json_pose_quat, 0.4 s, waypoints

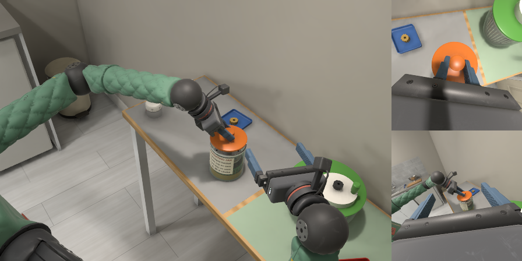R 509 -541 1233, 66 74 -8, 74 -67 -7, 110. L 694 -325 1030, 44 -44 -79, -71 -71 0, 32. Base. Camera -65 -724 1837, 60 41 -68, 57 -82 0
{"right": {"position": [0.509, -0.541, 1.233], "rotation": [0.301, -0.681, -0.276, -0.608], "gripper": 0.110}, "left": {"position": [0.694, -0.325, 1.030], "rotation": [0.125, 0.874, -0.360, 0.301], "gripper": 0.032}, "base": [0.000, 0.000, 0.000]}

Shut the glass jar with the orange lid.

{"left": {"position": [0.696, -0.324, 1.013], "gripper": 0.000}}
